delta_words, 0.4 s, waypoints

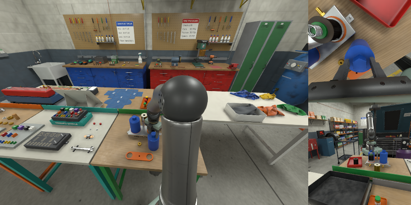R -4 562 466, 0 100 0, 78 0 -62, 50. Base. Camera 694, 0 55 84, 100 0 0

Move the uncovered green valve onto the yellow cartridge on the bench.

R up 12 away 1 B500500500
